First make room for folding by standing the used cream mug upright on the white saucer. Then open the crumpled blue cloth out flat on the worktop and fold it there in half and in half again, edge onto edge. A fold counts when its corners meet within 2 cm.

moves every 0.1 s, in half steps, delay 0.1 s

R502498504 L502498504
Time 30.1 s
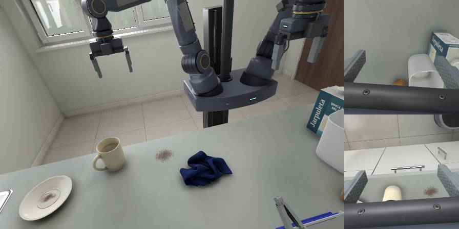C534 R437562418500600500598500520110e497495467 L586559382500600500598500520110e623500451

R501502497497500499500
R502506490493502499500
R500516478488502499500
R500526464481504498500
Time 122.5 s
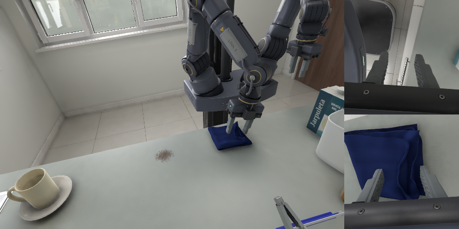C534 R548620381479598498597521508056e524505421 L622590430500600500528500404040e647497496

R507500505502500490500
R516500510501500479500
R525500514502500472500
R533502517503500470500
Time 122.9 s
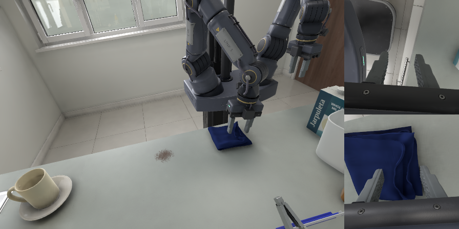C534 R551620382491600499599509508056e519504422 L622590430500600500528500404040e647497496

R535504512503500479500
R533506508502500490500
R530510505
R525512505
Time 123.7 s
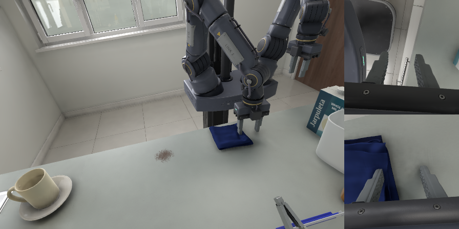C534 R560623384501600500600499508056e521506419 L622590430500600500528500404040e647497496

R501496502
R502486504
R503468505
R504454512496502502500
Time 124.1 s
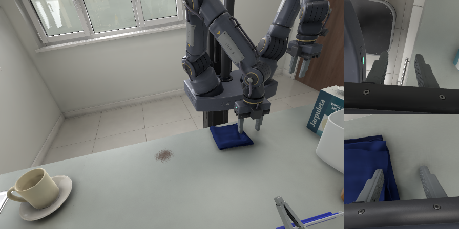C534 R561620384501600500600499508056e520505421 L622590430500600500528500404040e647497496

R508450530489506514500
R511452548483510524503
R513456563478514531500
R511458568475516535504
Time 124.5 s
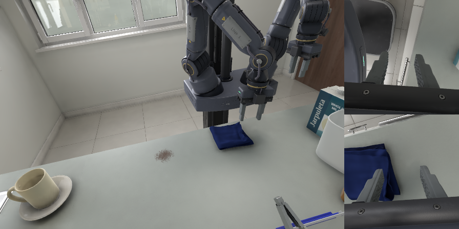C534 R563610393486598489599514501056e525499433 L622590430500600500528500404040e647497496

R509466558479514530500
R507476541487510522500
R502486521493506513500
hold
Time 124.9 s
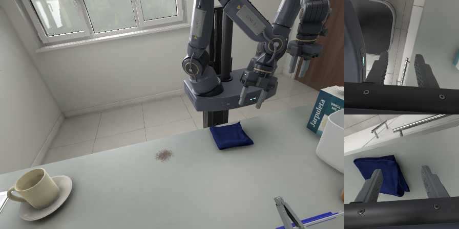C534 R565605402468593480595531491060e533497440 L622590430500600500528500404040e647497496

R498500501500500500500
hold
hold
hold
R496502500501496497500 L493498495501506502500
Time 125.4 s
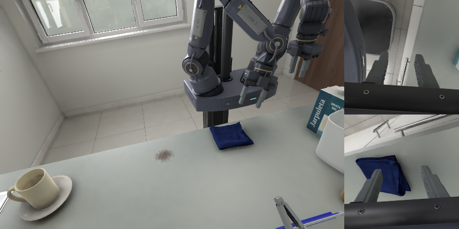C534 R565605402468593480595531491060e533497440 L622590430500600500528500404040e647497496

R492504497501492493484 L485498483501512502493
R484510490502488486500 L472498467501524502500
R479516484502484481466 L463496452499534503486
R474520479502478477500 L450494435499544503500
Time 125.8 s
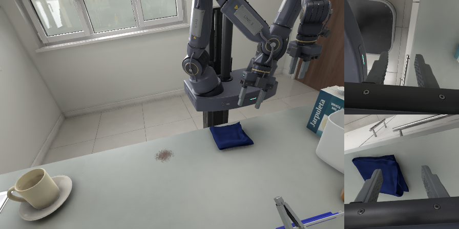C534 R563606400476595479597524498060e527496440 L619590425499600501515501401031e647496487

R471520478503476474460 L443496426500550504493
R471520478503476474469 L438498421501554506500
R475518481503480479482 L440500420499556507493
R481514485502486486500 L444504423501556506500
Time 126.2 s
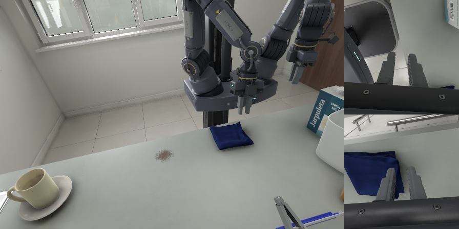C534 R557611396497598479599506515006e515496439 L606590409496600503478502402013e645499466

R486512489500492491500 L444508423501556506496
R491512491500496496500 L443512421503554505500
R492510493499498498494 L444514423504554507493
R493508495500500500500 L442518428504554507500
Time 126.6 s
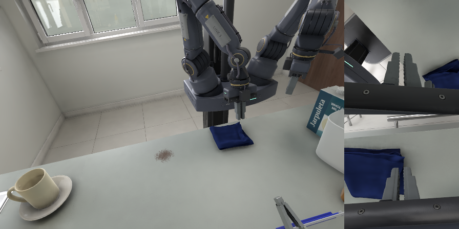C534 R554614393504598480598500520000e513497437 L594592392493599508441502419000e641507444

R494506496 L442526433504552507500
R496504497 L439534445503550505500
L438544452504548504500
L435552463504544504500
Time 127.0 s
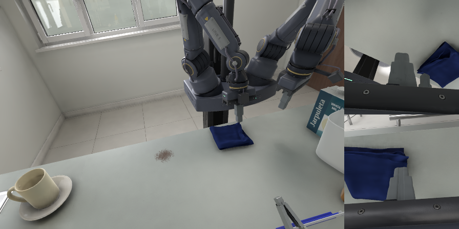C534 R553616392504598480598500520000e513497436 L581598378493599514414501448000e632519426

R499500503 L437558471504540504500
L438556479504532503500
L446550486503522501500
L454542494501514502500
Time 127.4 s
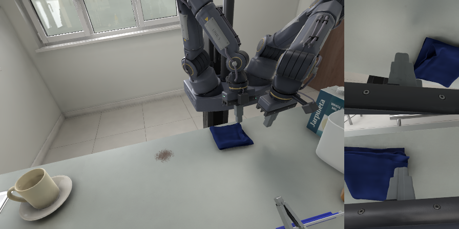C534 R553616392504598480598500520000e513497436 L568610372495598520404501473000e620532415

L466534499
L477522503
L488512504
L495506503
